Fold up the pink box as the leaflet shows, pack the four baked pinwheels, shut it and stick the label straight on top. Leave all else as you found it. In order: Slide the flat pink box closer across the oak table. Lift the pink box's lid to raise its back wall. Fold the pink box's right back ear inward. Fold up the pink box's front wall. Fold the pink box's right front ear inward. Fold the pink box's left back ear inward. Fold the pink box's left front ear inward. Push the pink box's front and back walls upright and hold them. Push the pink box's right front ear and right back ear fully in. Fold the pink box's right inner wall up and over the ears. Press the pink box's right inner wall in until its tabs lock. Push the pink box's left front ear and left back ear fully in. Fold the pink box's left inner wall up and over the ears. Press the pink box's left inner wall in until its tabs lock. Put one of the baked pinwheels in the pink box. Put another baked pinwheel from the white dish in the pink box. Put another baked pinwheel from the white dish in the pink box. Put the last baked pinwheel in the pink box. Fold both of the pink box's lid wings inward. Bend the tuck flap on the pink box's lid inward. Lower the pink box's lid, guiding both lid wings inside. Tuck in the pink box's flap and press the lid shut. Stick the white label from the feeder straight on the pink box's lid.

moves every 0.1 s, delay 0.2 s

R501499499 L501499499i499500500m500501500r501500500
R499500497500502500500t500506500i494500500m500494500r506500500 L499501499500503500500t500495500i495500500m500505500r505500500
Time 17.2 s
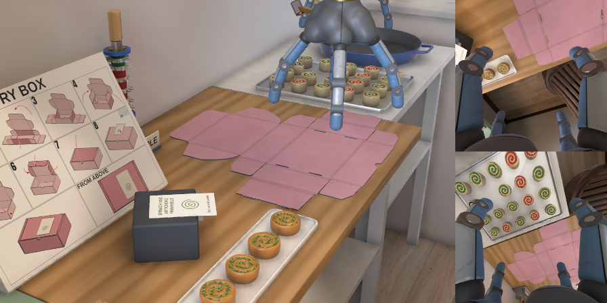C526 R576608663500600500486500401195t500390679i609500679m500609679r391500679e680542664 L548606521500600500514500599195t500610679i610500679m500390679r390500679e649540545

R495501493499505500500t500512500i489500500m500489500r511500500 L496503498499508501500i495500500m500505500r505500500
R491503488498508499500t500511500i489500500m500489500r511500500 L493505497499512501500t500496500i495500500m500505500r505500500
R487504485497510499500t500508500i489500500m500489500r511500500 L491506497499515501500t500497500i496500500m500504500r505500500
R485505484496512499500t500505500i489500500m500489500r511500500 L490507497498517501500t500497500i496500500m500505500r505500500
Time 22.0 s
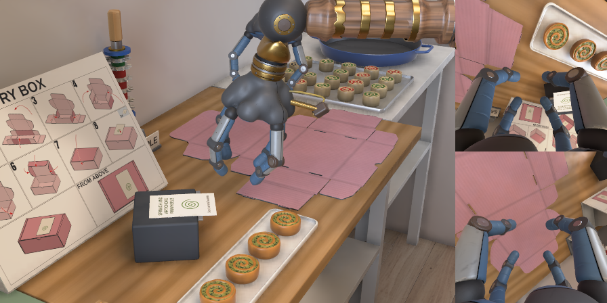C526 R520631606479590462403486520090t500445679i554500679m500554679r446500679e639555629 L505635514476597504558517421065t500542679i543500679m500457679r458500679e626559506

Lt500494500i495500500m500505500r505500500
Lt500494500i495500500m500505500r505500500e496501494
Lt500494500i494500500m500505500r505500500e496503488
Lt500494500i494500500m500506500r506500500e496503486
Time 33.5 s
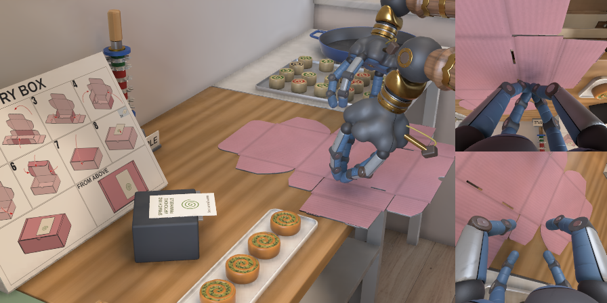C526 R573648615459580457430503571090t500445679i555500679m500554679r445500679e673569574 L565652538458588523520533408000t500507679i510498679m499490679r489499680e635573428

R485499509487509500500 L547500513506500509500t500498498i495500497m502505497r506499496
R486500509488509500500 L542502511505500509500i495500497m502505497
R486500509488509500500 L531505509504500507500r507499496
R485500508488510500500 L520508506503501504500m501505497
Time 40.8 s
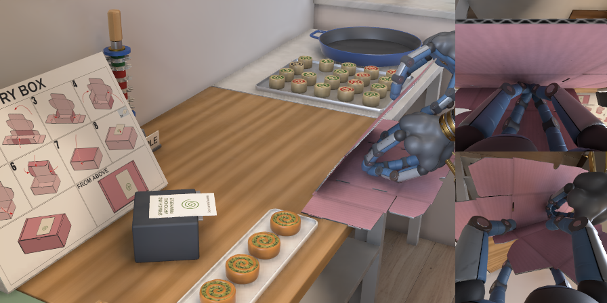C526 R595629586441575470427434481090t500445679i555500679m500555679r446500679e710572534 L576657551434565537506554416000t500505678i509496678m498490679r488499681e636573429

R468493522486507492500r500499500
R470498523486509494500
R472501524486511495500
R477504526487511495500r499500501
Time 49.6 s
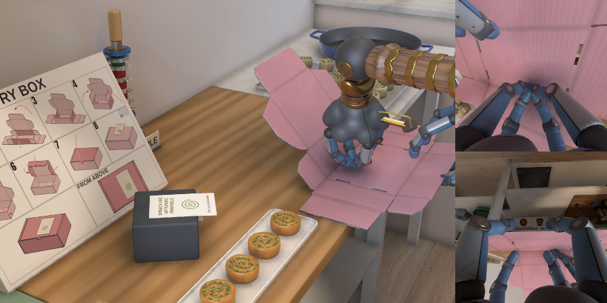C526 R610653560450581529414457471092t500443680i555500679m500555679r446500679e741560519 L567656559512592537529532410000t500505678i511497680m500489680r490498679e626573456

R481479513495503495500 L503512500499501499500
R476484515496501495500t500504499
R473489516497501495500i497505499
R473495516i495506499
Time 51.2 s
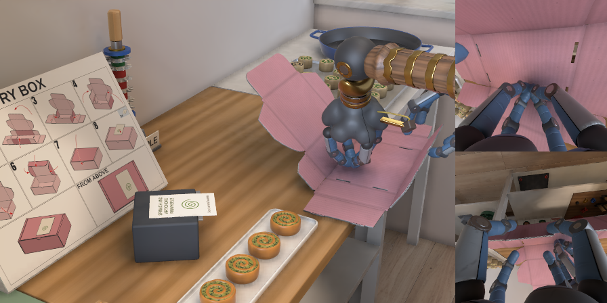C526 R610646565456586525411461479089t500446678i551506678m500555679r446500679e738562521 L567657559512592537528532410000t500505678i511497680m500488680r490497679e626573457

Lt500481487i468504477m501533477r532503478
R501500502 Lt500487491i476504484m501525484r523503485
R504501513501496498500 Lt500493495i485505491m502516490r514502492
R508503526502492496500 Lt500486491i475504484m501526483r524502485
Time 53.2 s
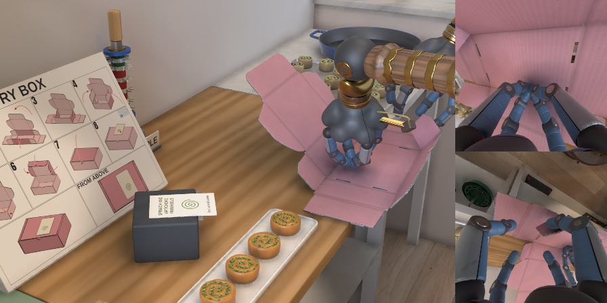C526 R603642596457590499432467435089t500446678i556498679m500555679r446500679e722571543 L567657559512592537528532410000t500505677i511497679m500488680r490496678e626573456

R498484495492510492500 L502500499500500500500
R501480499492509488500i500503500 L500495497
R491485488492508488500 L498487489500498499500t500478485
R478493473493508488500i501500500 L495479480500496499500m500536474
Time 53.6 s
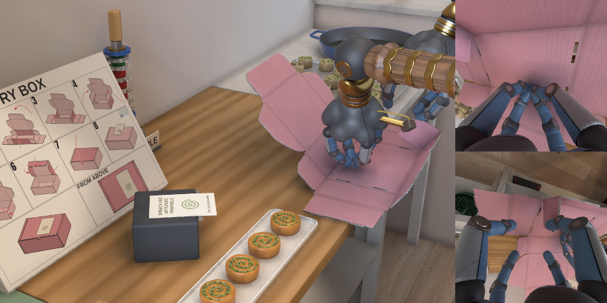C526 R601636593463592492420464452089t500446678i553500679m500555679r446500679e714572545 L567656559512592537528532410000t500505678i511497679m500489680r490497679e626573456

R470498463494508489500i501499500 L493477467500493498500
R469500461495507489500 L491478458499492497500
R473501466495506491500i501499500 L492482461499493497500t500480486i468502477m500532476r533502477
R478500474496505494500 L494486470499494498500t500486491i476502485m501524484r524501485
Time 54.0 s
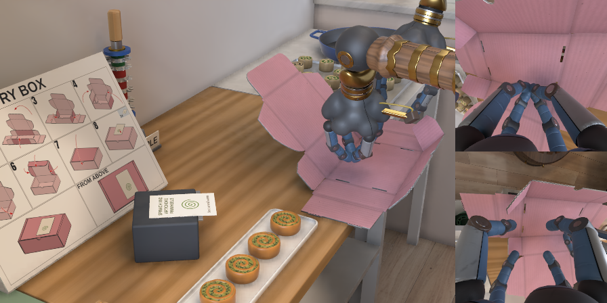C526 R591634581477596486410474466089t500446678i554501679m500555679r446500679e699574548 L564648549511592537536531412000t500506678i511498679m500489680r490498679e629574446

R489500486498503497500 L497492483t500493496i485501492m501515491r515501492
L500497495499499499500t500499499i494501497m502506496r506501497
R502500500 Lm502506496r506500497
Li494501496
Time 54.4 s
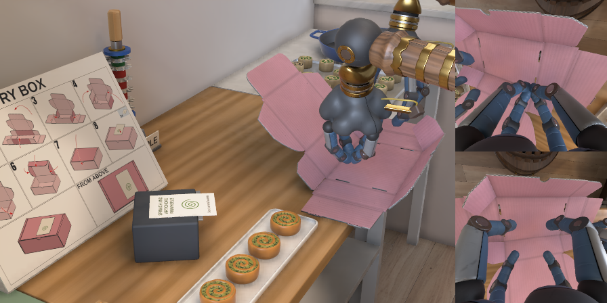C526 R583634571485597483406480473089t500446678i555500679m500555679r446500679e692574549 L562643538510592537542529414000t500507679i512498680m500489680r489498680e631574441

Lm501506496
Lr506500496
hold
R501500499 L501500500t500497498
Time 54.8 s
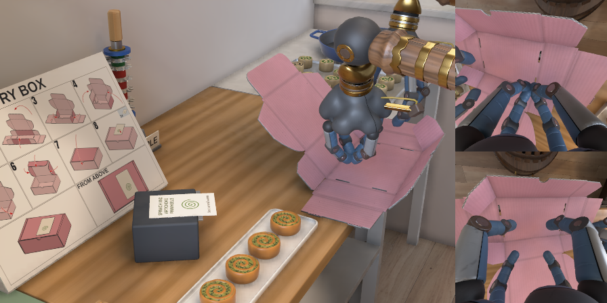C526 R584634572484597483406480473089t500446678i555500679m500555679r446500679e693574549 L562643538511593536543528414000t500508679i513498680m501488680r488498680e631574442

Lr506499497
hold
Li493501497
R501499499 Lt500498498
R501501499t500504500i495500500m500495500r506500499 L496500494499498500500t500502499i498501498m500501498r501499498
R501506499t500510500i489500500m500489500r512500499 L489501485496494499500t500519503i517501501m500482502r482499502
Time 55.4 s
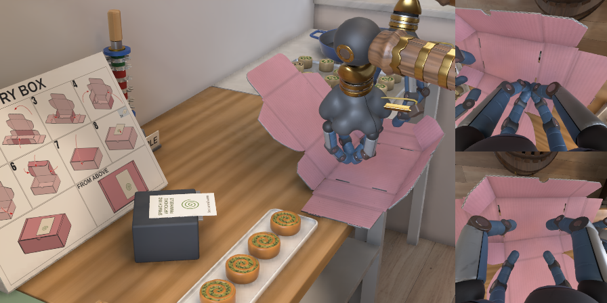C526 R584634571484597483406480473089t500446678i555500679m500555679r446500679e693574549 L562643538511593536543528414000t500508679i513499680m501488679r488498680e630574442

R501510499t500511501i489500500m500488500r512500500 L481503475492491499500t500541502i533501502m500465502r465499502
R501513499t500511500i489500500m500488500r511500500 L474504468490488499500t500542500i542501500m500464500r456500501
R501515499500501500500t500511500i489500500m500489500r510500500 L474505469489487498500t500526498i530500498m500470498r470501498
R501515499t500505498i491500497m500491497r508500497 L477506475489487497500t500511498m500484498r485502497
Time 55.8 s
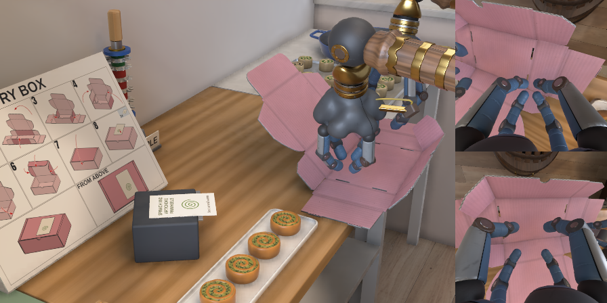C526 R584637571484597482406480473068t500456679i545500679m500544679r457500679e693574549 L555644530509595530552521417053t500538681i534500681m501466681r465497682e629574444

R501515499t500501500i499500500m500499500r501500500 L482506487489489496500i505500499r496501499
R501515499t500499500i501500500m500501500r499500500 L487507498489490494500t500501500r499501500
R501515499t500508498i490500497m500489497r511500497 L490508505490490493500r501501500
R501515499500501500500t500501501i500500501m500499501r500500501 L492508508491491493500e482493538
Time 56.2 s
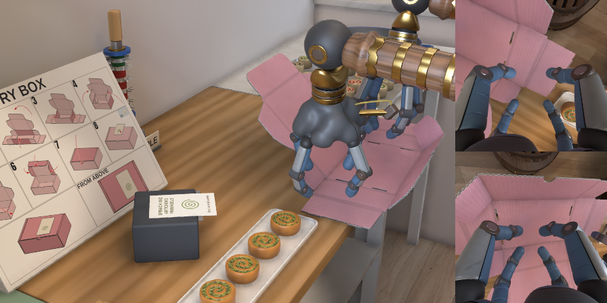C526 R584645571485597482406480473054t500463678i537500678m500537678r464500678e693574549 L545648521511598514568503427092t500556679i556500679m501445678r443499679e624573453

R501515499t500502499i497500499m500497499r503500499 L492508508491491493500
R501515498t500508497i488500495m500488495r512500495 L493508508491491493500i499500500
R501513498t500501500i499500500m500499500r501500500 L495507508493493497500t500499500m499501501
R501512499t500503500i496500499m500495499r505500499 L503506513496496504500
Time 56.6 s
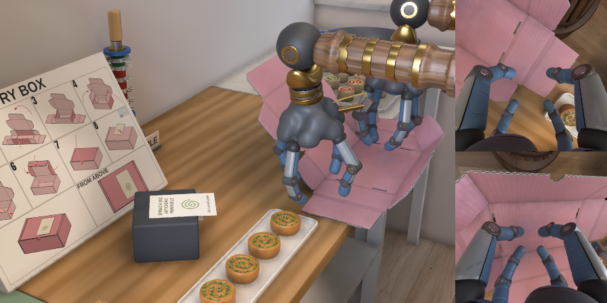C526 R584652571485597482405480474045t500466677i533500677m500532677r468500677e693574549 L542651524520598505576487437092t500556679i556500679m501444678r444499679e615569469

R501510499t500494503i508500504m500509504r491500504 L510505515499499510500
R502509499 L515503515502502514500m500501500
R501508499t500493503 L517498507504506514500
R500508499t500491504m500503501r496500502 L516491496506512509500
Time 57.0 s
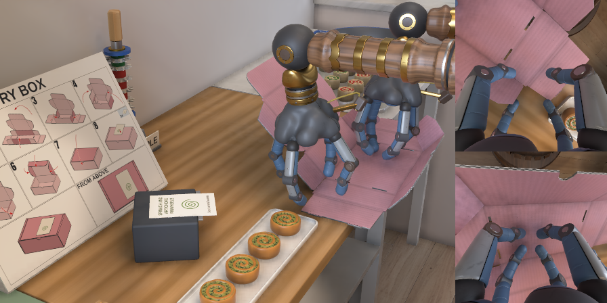C526 R584656570485597483405481474039t500471676i531500677m500530677r470500677e692574549 L543654530513599501580490441090t500555679i555500679m500445679r444499679e619570467

Rt500489505r495499502 L514487490507516505500
Rt500488505r494499502 L513488491509516504500
Rt500487506r493500502 L512490495507516504500m501500499
Rt500486506r493500503 L512491501504517505500
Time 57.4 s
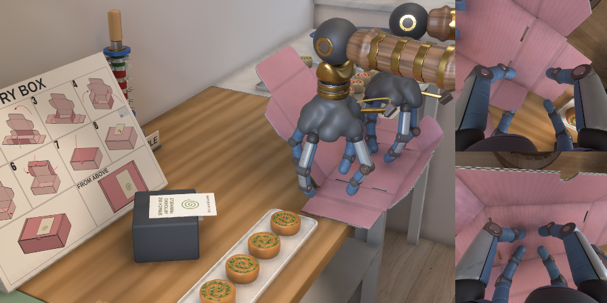C526 R584656570485597483405481474043t500471675i534500678m500534679r469500677e692574549 L549650529500600509568506427090t500555679i555500679m499445679r444499679e627573451

Rt500486507r493500503 L514492509501517506500
Rt500485507r493500503 L515493516500517507500
Rt500484507r492501503 L514495509499517508500m502499500
Rt500483507 L513498488499516509500m503499500
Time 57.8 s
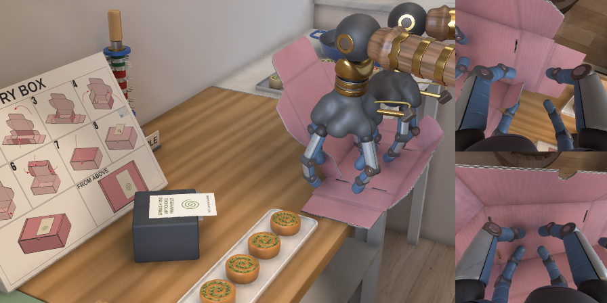C526 R583656570486598484405482474044t500470676i534500678m500534679r467500678e691574549 L555647530495599514547515413089t500555679i555500679m499446678r444499679e629574445

Rt500482507r492501503 L512500468499516509500
Rt500481507 L511501456499516509500
Rt500481507 L511502453500516509500
Rt500480507 L512504456499515510500m499500501e510487440
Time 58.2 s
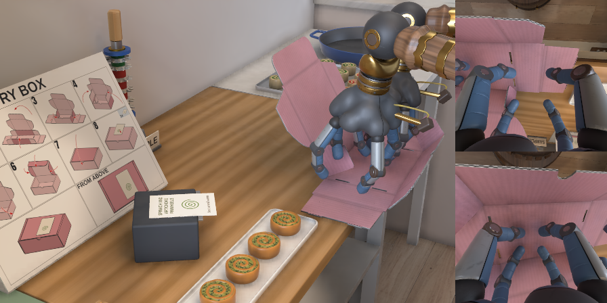C526 R583656570486598483405482474045t500469677i534500678m500534679r466500679e691574549 L560646520484598515519518403090t500555679i555500679m501445678r444499679e634573427

Rt500479508r493501503 L517507467498515510500
L523512483497514510500m499500500
Rt500479507 L526511502497513510500
Rt500479507r495501502 L523505521497512508500
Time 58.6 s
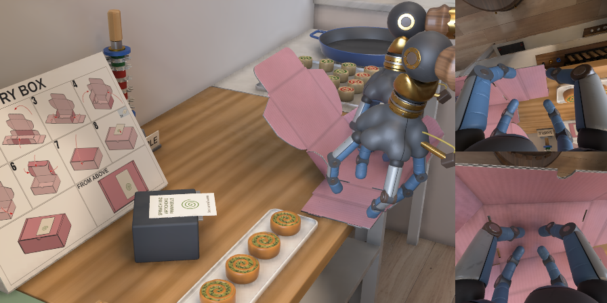C526 R583655570485598484405482474046t500468678i534500678m500534679r464500679e691574549 L566648506475595518496517402090t500555679i555500679m501445679r444499679e638567405

L512496528498510505500
Rr496501501 L497488524502508501500
L487485518507505497500
Rr497501501 L482484516511501494500
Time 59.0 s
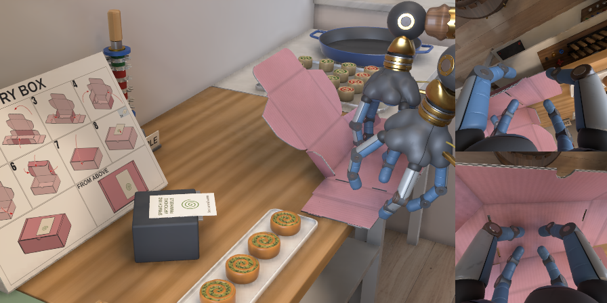C526 R583655570485598484405481474047t500468678i534500678m500534679r464500680e691574549 L572648515469593521476514404090t500555679i555500679m500445679r444500679e636568407

Rt500479506 L484484518513497493500
L491487521512493492500
Rt500479506r498500501 L498491521510490492500i498498499
L503495518509489492500
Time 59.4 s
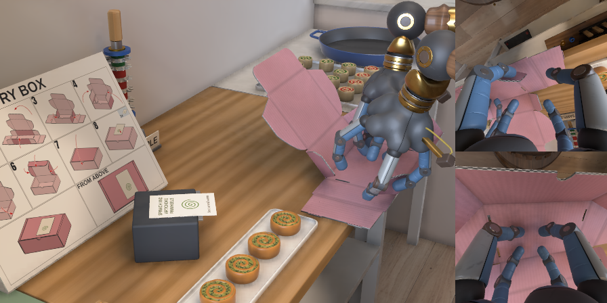C526 R583655570486598484405482474047t500467678i534500678m500534679r463500680e691574549 L566643522476591534480530407090t500555679i556501679m500445679r444500679e636569410

L502497507508489490500
Rr499501500 L496497489508490488500i499497500
L490498476509491487500
L489498474509491486500
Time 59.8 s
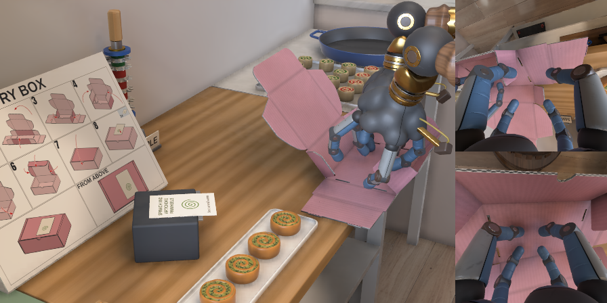C526 R583655570485598484405481474047t500467678i534500678m500534679r463500679e691574549 L566640526484589544503545411090t500555679i554500678m500445679r444500679e638569412

Rr500501500 L490498479507491486500i501500500e501499495
L492499488505492485500i501501500
Rr501501500 L494501495503492484500
L495501498502492484500
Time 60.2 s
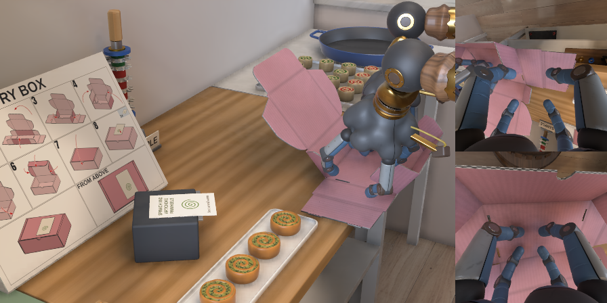C526 R583656570485598484405482474047t500467677i534500678m500534679r463500679e691574549 L561640517497585552525551418090t500555679i554499679m500445679r444500679e639569410

L496501500502492484500
Rr501500500 L496502500502492484500
L496502500502492484500
Rr501499500 L496502500502492484500
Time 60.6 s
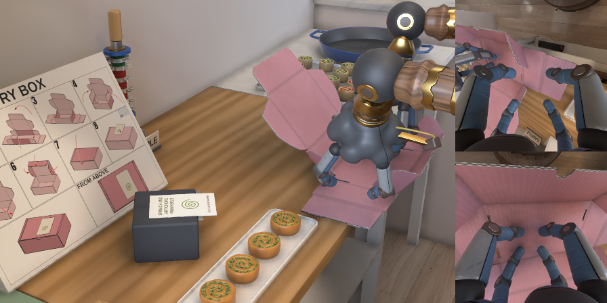C526 R583656570486598484405482474047t500467677i534500678m500534679r464501679e691574549 L560640517509583555545546424090t500555679i555500679m500445679r444500679e637571419

L496502500502492484500
L496502500502492484500
Rt500479507 L496502500502492484500
L496502499502492484500
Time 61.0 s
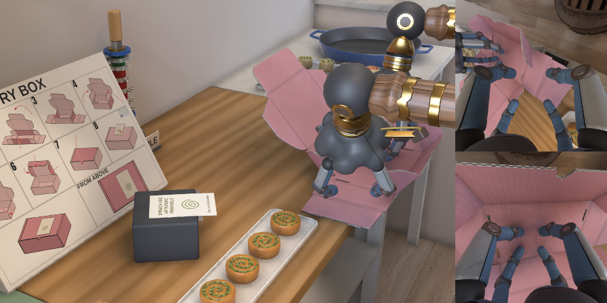C526 R583656570486598484405482474047t500467677i534500678m500534679r465500679e691574549 L558641517524576561566533433090t500555679i555500679m500445679r444500679e633573428

L497502500502493484500
L497502500502492484500
L496502500502492484500
L496502499502492484500
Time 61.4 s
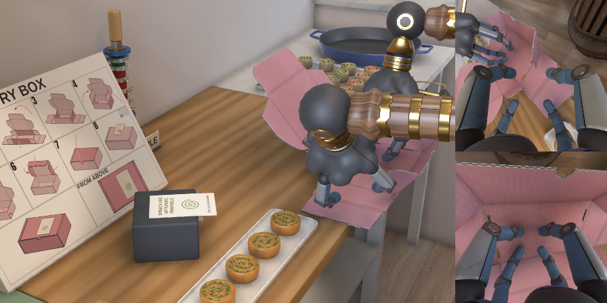C526 R583656570486598484405482474047t500467677i534500678m500534679r465500679e691574549 L556642517533566567581517443090t500555679i555500679m500445679r444500679e629574437

L497502500502493485500
L498502500501494488500
L499501500500496492500
hold
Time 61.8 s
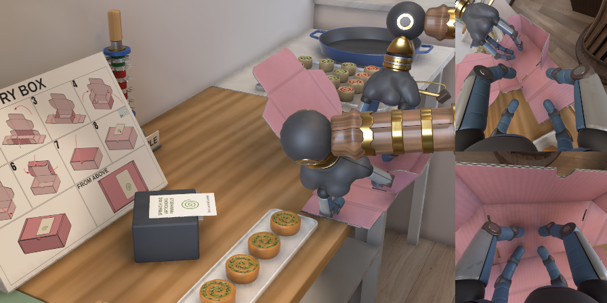C526 R583656570486598483405482474047t500467677i534500678m500534679r465500679e691574549 L555643517540556573588499453090t500555679i555500679m500445679r444500679e625573445

hold
hold
hold
hold
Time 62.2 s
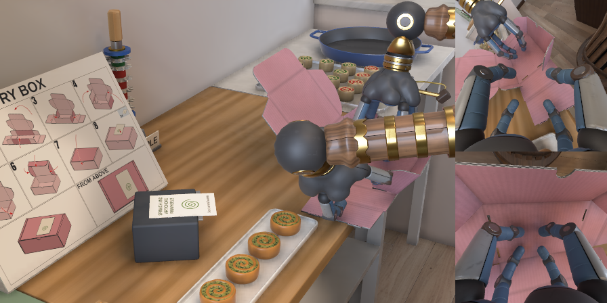C526 R583656570486598484405482474047t500467677i534500678m500534679r465500679e691574549 L555643517540555574589497454090t500555679i555500679m500445679r444500679e624573446

L501500502
hold
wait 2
Lt500521501i505500500m500486501r506500501
Lr506500501
